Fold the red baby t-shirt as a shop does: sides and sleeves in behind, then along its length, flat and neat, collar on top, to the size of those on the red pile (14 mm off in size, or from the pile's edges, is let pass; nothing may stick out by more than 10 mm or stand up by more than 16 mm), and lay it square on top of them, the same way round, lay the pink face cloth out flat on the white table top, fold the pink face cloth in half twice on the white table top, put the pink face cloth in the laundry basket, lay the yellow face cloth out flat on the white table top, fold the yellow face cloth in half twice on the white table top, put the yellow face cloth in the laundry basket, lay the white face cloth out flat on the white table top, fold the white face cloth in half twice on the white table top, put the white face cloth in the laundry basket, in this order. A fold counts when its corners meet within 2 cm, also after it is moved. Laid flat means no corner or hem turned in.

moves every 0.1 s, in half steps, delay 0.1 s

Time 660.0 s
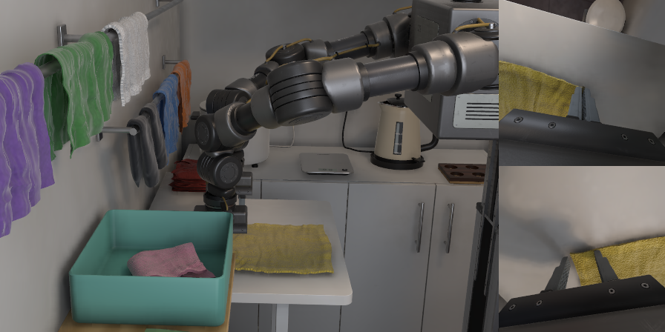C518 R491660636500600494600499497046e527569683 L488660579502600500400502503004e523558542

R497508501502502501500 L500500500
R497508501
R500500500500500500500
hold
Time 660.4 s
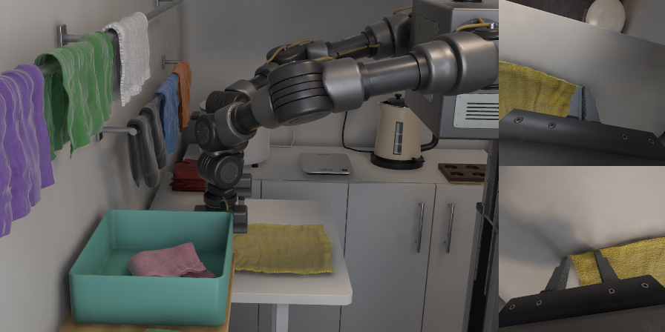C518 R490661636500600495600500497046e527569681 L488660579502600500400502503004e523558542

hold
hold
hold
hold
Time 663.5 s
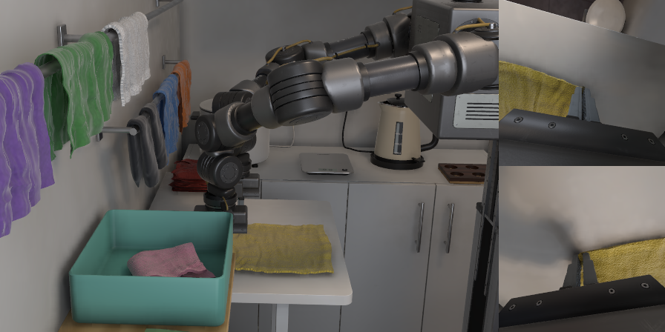C518 R495661636500600495600500497006e527570686 L488660579502600500400502503004e523558542

hold
hold
hold
R503488499499500504500 L503480499501500506500
R506472499500500507500 L506462499502500511500
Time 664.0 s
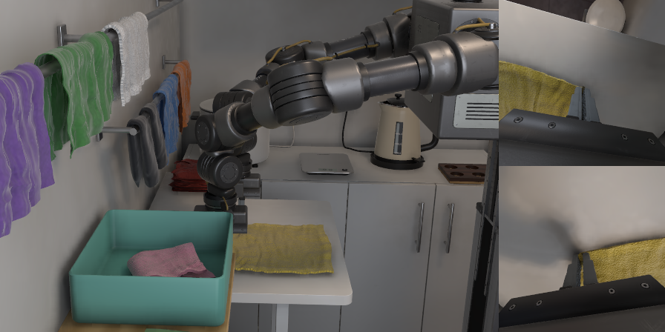C518 R496661635500600495600500497006e527570686 L488660579502600500400502503004e523558542

R509460501499500509500 L510448500502500511500
R514458500499500509500e491472528 L517448500503500509500
R517460500499500509500e491462528 L524450500503500509500
R520464499499500509500e492468521 L530456499502500508500
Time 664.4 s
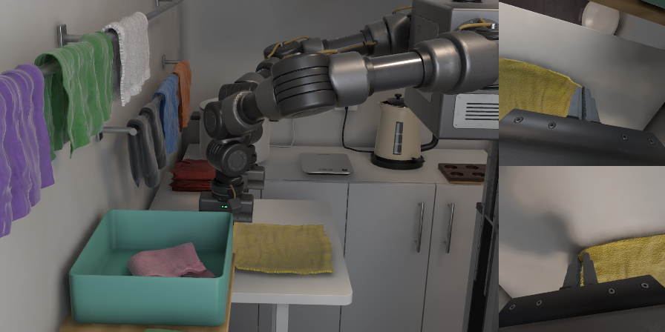C518 R497654635495600494600505497006e525567691 L490651579495600502400495503003e525553535

R524468500500500507500e494466520 L533458498503500507500
R530470499498500506500e494468515 L537462499503500507500
R534472500498500506500e494460513 L543466498504500508500
R537474499497500508500e495462511 L547468499504500508500
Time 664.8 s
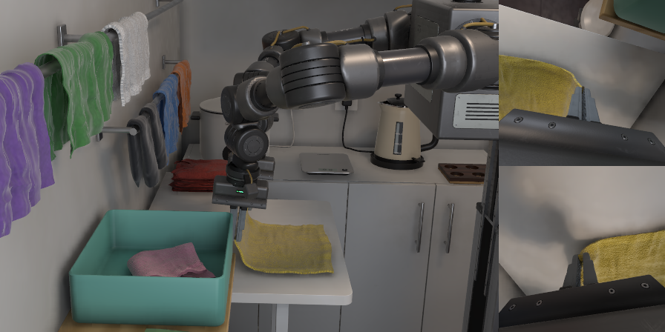C518 R502648635489599494599510497006e524560695 L496643578490599503401490503003e527548527

R539480500499500509500e496468509 L550474498503502507500
R540482499499500509500e498484506 L553478498503502507500
R542488500500500507500e499490502 L556484497503500507500
R543490498500500507500e498482496 L557490498503500507500
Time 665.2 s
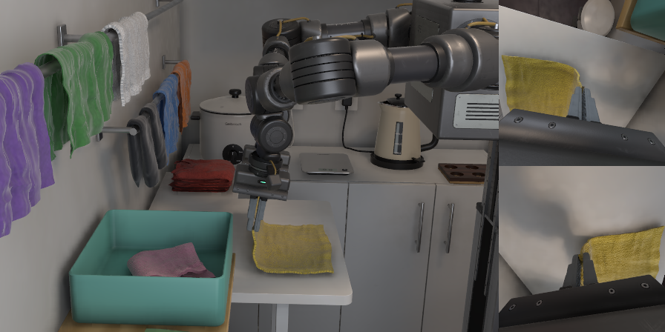C518 R509644635484598492599516497007e523554697 L505638578484599505401484503003e530545521

R544494499500500507500e498478489 L557496498503500507500
R547498499500500507500e498486489 L560500498503500507500
R546502500498500506500e500494490 L560504498502500508500
R544506499500498507500e499494480 L557510498502502508500
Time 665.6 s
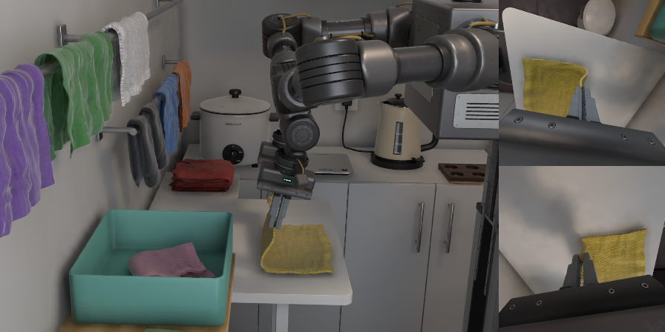C518 R518642635479597492598521497007e523551695 L517636578479598507402479503003e533545517

R544510499499498509500e499484470 L556516497503502507500
R543516498499500509500e500492466 L553520498503500507500
R540518499500500507500 L551526497503500507500
R537522499500500507500 L549530500504502508500
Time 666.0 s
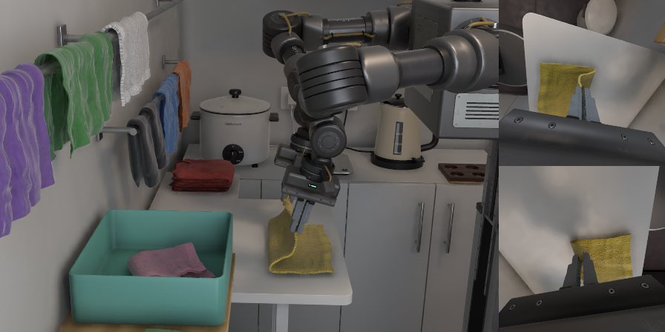C518 R526644635473596491596527497007e523549690 L528639577474596509404474503003e533549516

R533524501500500507500 L544534499504502508500
R533528501499500509500 L540538499502500508500
R528530498499500509500 L536542498502500508500
R526534498499498509500 L530544499502500508500
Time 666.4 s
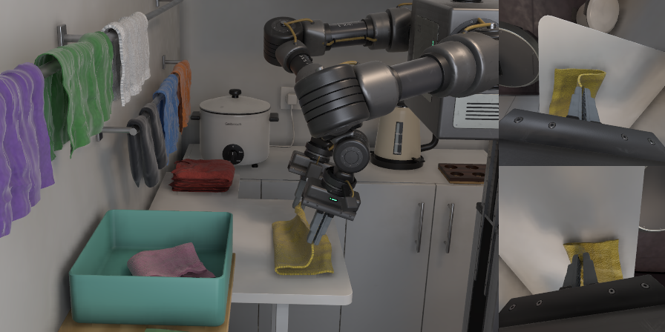C518 R533649635468594490595532497007e524554685 L536645577469594511405469503003e534557517

R520536499499498509500 L523546499503500507500
R516534501500500507500 L517544500503502507500
R509524501499500504500 L510530500
L506514499501500503500
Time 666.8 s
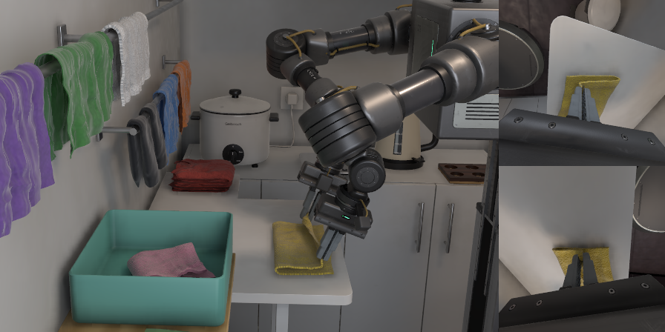C518 R537655635463592489593537497007e526561680 L541654577465593513407464503003e538569515

hold
hold
hold
hold
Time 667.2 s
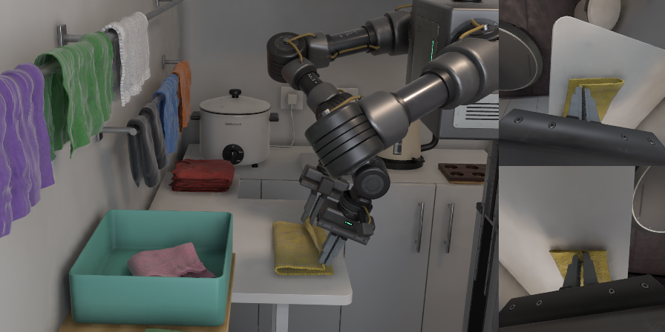C518 R538657635462592489593537497007e526563680 L542656577464592513407463503003e539572514

hold
R503498499 L501498498
hold
hold
